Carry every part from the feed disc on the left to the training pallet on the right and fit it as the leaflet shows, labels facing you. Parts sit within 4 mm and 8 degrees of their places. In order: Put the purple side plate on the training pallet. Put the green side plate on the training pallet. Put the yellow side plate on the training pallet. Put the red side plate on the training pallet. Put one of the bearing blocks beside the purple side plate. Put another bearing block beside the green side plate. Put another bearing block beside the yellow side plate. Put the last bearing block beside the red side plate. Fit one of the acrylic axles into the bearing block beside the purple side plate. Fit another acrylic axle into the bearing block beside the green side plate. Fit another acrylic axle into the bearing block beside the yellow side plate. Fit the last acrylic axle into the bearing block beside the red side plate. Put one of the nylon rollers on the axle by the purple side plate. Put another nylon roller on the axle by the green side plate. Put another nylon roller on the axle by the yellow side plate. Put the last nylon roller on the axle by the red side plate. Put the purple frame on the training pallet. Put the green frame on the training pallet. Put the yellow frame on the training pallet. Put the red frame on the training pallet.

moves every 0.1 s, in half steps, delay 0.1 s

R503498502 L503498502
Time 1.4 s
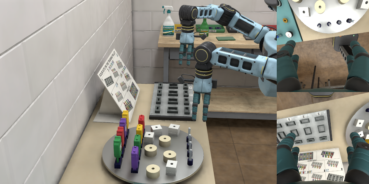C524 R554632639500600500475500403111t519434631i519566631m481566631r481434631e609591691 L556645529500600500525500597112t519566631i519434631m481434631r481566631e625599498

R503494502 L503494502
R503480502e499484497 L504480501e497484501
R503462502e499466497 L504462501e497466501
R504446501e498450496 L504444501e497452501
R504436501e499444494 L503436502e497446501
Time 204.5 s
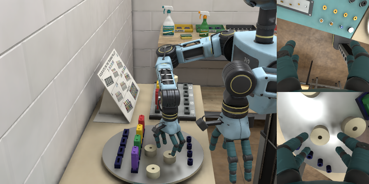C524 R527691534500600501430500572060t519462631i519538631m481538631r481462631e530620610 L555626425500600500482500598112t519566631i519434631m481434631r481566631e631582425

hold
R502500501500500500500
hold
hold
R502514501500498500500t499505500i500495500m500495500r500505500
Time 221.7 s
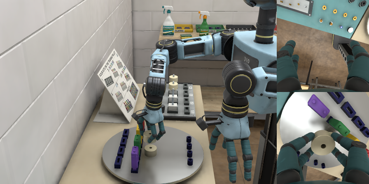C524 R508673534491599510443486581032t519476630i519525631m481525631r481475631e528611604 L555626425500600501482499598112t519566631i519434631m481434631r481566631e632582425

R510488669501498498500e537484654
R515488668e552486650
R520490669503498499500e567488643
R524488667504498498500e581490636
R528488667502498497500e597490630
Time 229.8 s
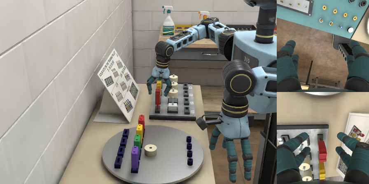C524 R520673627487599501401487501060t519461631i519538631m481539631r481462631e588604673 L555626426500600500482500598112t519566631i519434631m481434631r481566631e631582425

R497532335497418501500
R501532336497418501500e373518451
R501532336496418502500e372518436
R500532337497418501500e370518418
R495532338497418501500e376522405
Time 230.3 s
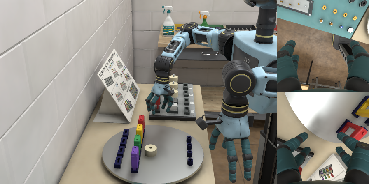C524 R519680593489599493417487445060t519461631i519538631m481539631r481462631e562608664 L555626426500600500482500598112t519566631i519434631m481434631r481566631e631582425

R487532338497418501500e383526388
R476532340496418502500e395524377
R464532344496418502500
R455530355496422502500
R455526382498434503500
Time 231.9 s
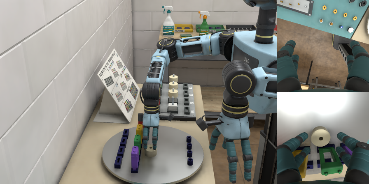C524 R509690544498599486490486401060t519461631i519538631m481539631r481462631e531616623 L555626425500600501482499598112t519566631i519434631m481434631r481566631e631582425

hold
R501500503
hold
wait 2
R503514502500498500500t499505501i500495500m500495500r500505500
R503528502
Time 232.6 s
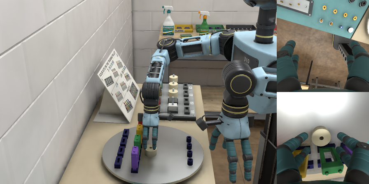C524 R509690544498599486490486401060t519461631i519538631m481539631r481462631e531616623 L555626425500600501482500598112t519566631i519434631m481434631r481566631e631582425

R503538502t500505500i500495500r500505500
R501538503500498500500t500505500i500495500m500495500r500505500
R501532503t500505500i500495500m500495500r500505500
R502524504t500505500i500495500m500495500r500505500
Rt500505500i500495500m500494500r500505500
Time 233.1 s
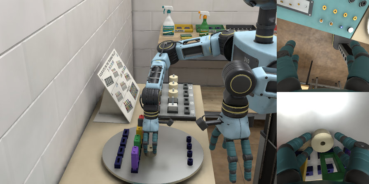C524 R509697544499599487491486401046t519469631i519531631m481532631r481469631e532620622 L555626425500600500482500598112t519566631i519434631m481434631r481566631e631582425

Rt500505500i500495500m500494500r500505500
Rt500505500i500495500m500494500r500505500
R502500501t500501500i500499500m500498500r500501500
Rt500505498i500491498m500491497r500508498
Rt500510497i500484496m500483495r500515496
R502484501t500514495i500479493m500478492r500521493e497488501
R502456504t500513496m500480494e495474507
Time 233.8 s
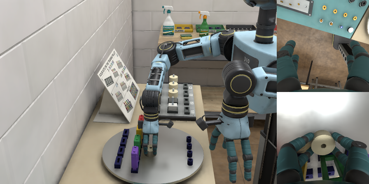C524 R509699545499599487491487401035t519475631i519526631m481526631r481474631e532621621 L555626425500600500482500598112t519566631i519434631m481434631r481566631e631582425

R505432513500504500500i500481494r500519494
R511420530500508500500
R516426562498518499500
R523440601498528499500
R525452636500538500500
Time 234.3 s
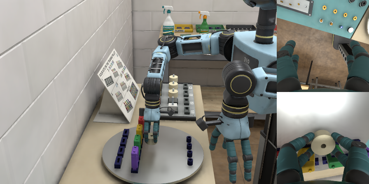C524 R510686551497599486485486402033t519475630i519525631m481525631r481475631e532614628 L555626425500600501482499598112t519566631i519434631m481434631r481566631e631582425

R525458658501544498500e580468628
R522460666501546498500
R519462666501546498500
R519462666501546498500
R521462667501548498500
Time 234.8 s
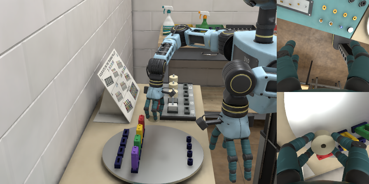C524 R514677583493599487456485411033t519475630i519525631m481525631r481475631e549608655 L555626426500600501482499598112t519566631i519434631m481434631r481566631e631582425

R525462668501548498500
R534460666501548498500
R549460662501548498500
R562460657501548498500e662492529
R574468643501546498500e661498514 Le499496502
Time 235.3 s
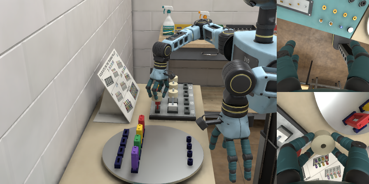C524 R519669618489599489429485432033t519475630i519525631m481525631r481475631e579605672 L555626426500600501482499598112t519566631i519434631m481434631r481566631e631582425

R582478624501542498500e650502497
R582506600501536498500e631500486
R578546581501530498500e609494483
R567572561501522498500e577494483
R555576543503516499500e553496486
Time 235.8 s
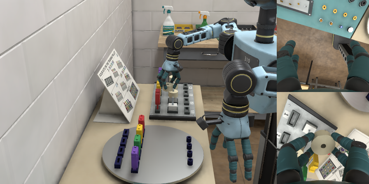C524 R534670641487599492413485453033t519475630i519525631m481525631r481475631e610604673 L556626426500600500482500598112t519566631i519434631m481434631r481566631e631582425

R540558527503510499500
R523532516
hold
R505502503500502500500
hold
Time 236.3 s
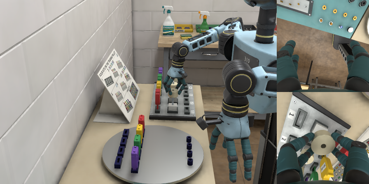C524 R540679646487599494410486458033t519475630i519525631m481525631r481475631e618604671 L556626426500600500482500598112t519566631i519434631m481434631r481566631e631582425

hold
hold
hold
R501498498
hold
hold
R501500498
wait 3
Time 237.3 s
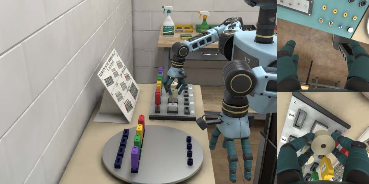C524 R540679646487599494410486459033t519475630i519525631m481525631r481475631e618604671 L556626426500600500482500598112t519566631i519434631m481434631r481566631e631582425

R502500501501500498500
R502502501501500496500t499512497i501481494m501481494r501519494
R500506500501500496500
R500510500
R502512501
R503512499
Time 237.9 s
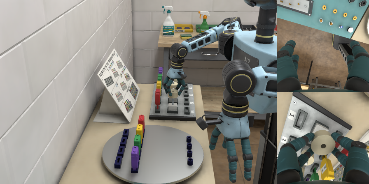C524 R540681646489599495410488459033t519475630i519525631m481525631r481475631e616603671 L555626426500600500482500598112t519566631i519434631m481434631r481566631e631582425

R503512499i501481494m501481494r501519494
R503512499i501481494m501481494r501519494
R503512499i501481494m501481494r501519494
R502512501i501481494m501481494r501519494
R502512501i501481494m501481494r501519494
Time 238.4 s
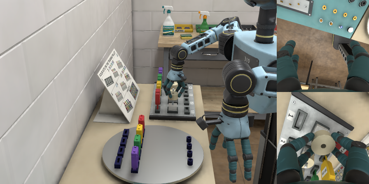C524 R540684646489599495410488459033t519475630i519525631m481525631r481475631e615603671 L556626426500600500482500598112t519566631i519434631m481434631r481566631e631582425

R502512501i501481494m501481494r501519494
R503512499i501481494m501481494r501519494
R503512499i501481494m501481494r501519494
R500512500i501481494m501481494r501519494
R502512501i501481494m501481494r501519494
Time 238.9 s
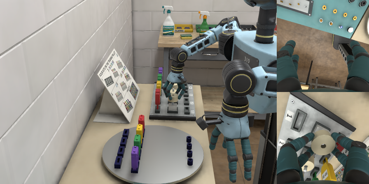C524 R540686646489599495410488459033t519475630i519525631m481525631r481475631e614603672 L556626426500600500482500598112t519566631i519434631m481434631r481566631e631582425

R502512501i501481494m501481494r501519494
R503512499i501481494m501481494r501519494
R503512499i501481494m501481494r501519494
R503512499i501481494m501481494r501519494
R502512501i501481494m501481494r501519494
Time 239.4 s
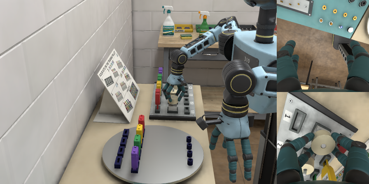C524 R540689646489599495410488459033t519475630i519525631m481525631r481475631e612603672 L556626426500600500482500598112t519566631i519434631m481434631r481566631e631582425

R502512501i501481494m501481494r501519494
R502512501i501481494m501481494r501519494
R502512501i502481494m502481494r501519494
R501510498i502481493m502481494r502519493
R501506498i502481493m502481494r502519493
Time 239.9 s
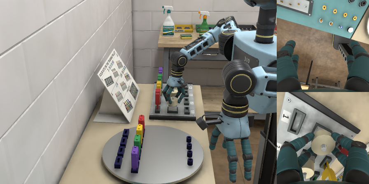C524 R540692646489599495410488459033t519475630i519525631m481525631r481475631e611603672 L556626426500600500482500598112t519566631i519434631m481434631r481566631e631582425

Ri502481494m502481494r502519494
Ri502481494m502481494r502519494
Ri502481494m502481494r502519494
Ri502481494m502481494r502519494
Rt499509498i501486496m501486496r501515496
Rt500503499i500495499m500495499r500505499
R502498501t500499500i500501500m500501500r500499500
Rt500497500i500503500m500503500r500497500
R502494501t500495500i500505500m500505500r500495500
R502480501t500495500i500505500m500505500r500495500e509504497
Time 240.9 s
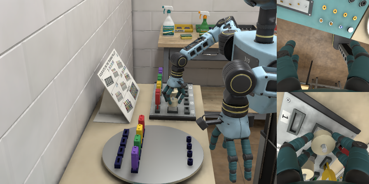C524 R540692646489599495410488459038t519473631i519527631m481528631r481473631e610603673 L556626426500600500482500598112t519566631i519434631m481434631r481566631e631582425

R501458498t500496500i500504500r500496500e519506496
R498422499
R495394497
R477390484501502498500
R453406465501506498500
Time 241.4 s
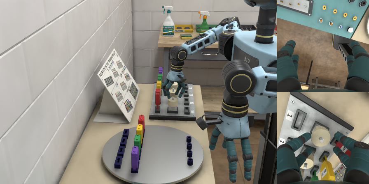C524 R540681646489599495410488459048t519468631i519532631m481532631r481468631e615603671 L556626426500600500482500598112t519566631i519434631m481434631r481566631e631582425

R420438440499510497500
R398468415501512496500
R390492392501516496500
R394502376502516497500
R406506362501518498500
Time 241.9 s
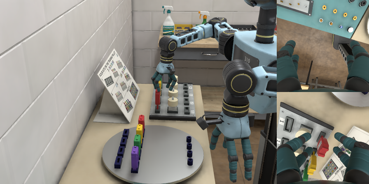C524 R524669632492600496407491465048t519468631i519532631m481532631r481468631e594604674 L556626426500600500482500598112t519566631i519434631m481434631r481566631e631582425

R421508353501518498500
R436508346500518500500e339504430
R446508342500518500500e351498417
R456508338501518498500
R464508337501520498500
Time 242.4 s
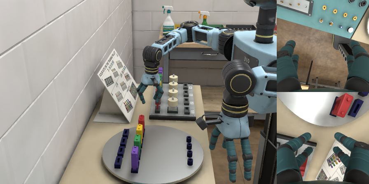C524 R508671602494600498403494478048t519468631i519532631m481532631r481468631e558606662 L555626426500600500482500598112t519566631i519434631m481434631r481566631e631581425

R471508334499518497500
R476508333498518499500
R481510334498518499500e419510364
R481510334498518499500e431510350
R480510335498518499500e447510347
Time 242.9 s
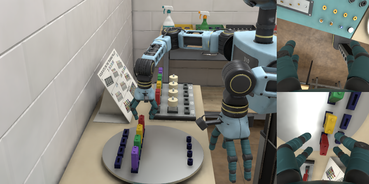C524 R502673567497600500400497491048t519468631i519532631m481532631r481468631e535607636 L555626425500600500482500598112t519566631i519434631m481434631r481566631e632582426

R477508336498518499500
R472508340498518499500
R469508348498518499500
R468506374497514501500
R475506405497512501500
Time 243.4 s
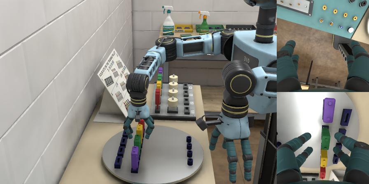C524 R496675533500600501400500504048t519468631i519532631m481532631r481468631e528610601 L555626425500600500482500598112t519566631i519434631m481434631r481566631e632581426

R484504445
hold
hold
hold
hold
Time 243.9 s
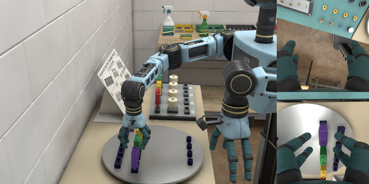C524 R493676520501600501400501510048t519468631i519532631m481532631r481468631e531612586 L555626425500600500482500598112t519566631i519434631m481434631r481566631e632581426

hold
hold
hold
R502498504
R504498505
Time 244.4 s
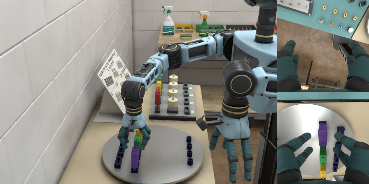C524 R493676520500600500400500510048t519468631i519532631m481532631r481468631e531612586 L555626425500600501482499598112t519566631i519434631m481434631r481566631e632581426

hold
hold
hold
R502512501t500505500i500495500m500495500r500505500
R502526501
R503534502m500495500
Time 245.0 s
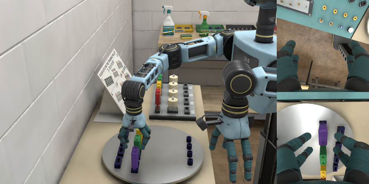C524 R493676520500600500400500510046t519469631i519531631m481532631r481469631e531612586 L555626425500600501482500598112t519566631i519434631m481434631r481566631e632581426

R502534504t500504500i500495500m500495500r500504500
R502528504t500504500i500495500m500495500r500504500
R502520504t500504500m500495500r500504500
Rt500504500i500495500m500495500r500504500
R501504503t500504500i500496500m500495500r500504500
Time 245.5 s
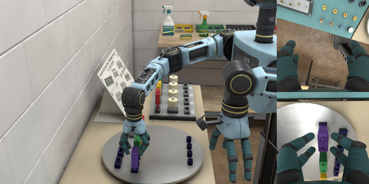C524 R493683520500600501400500510032t519476631i519524631m481524631r481475631e532615585 L555626425500600501482500598112t519566631i519434631m481434631r481566631e632581426

Rt500504500i500496500m500495500r500504500
Rt500504500i500496500m500495500r500504500
Rt500504500i500496500m500495500r500504500
Rt500499500i500496500m500500501r500504500
R503484502t500502500i500497499m500496499r500503499
